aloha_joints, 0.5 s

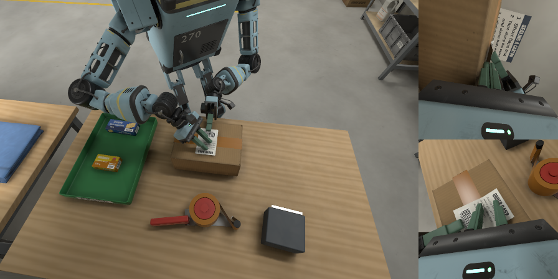R joints 58 58 -45 121 49 -53 -161, 525 -220 883, 60 40 -69, 56 -83 1, 23. L joints 47 2 -67 99 -35 -40 -36, 465 -176 877, 78 -61 -14, 11 -9 99, 0. Torso joints 423. Base. Camera 865 -400 1520, -47 26 -84, 51 86 -1
[0.817, 0.032, -1.165, 1.731, -0.606, -0.704, -0.628, 0.00, 1.007, 1.005, -0.792, 2.106, 0.850, -0.926, -2.802, 0.21, 0.423, 0.000, 0.000, 0.000]

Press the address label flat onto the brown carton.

[0.798, 0.048, -1.165, 1.764, -0.636, -0.698, -0.624, 0.12, 1.015, 1.001, -0.801, 2.106, 0.856, -0.950, -2.804, 0.22, 0.423, 0.000, 0.000, 0.000]
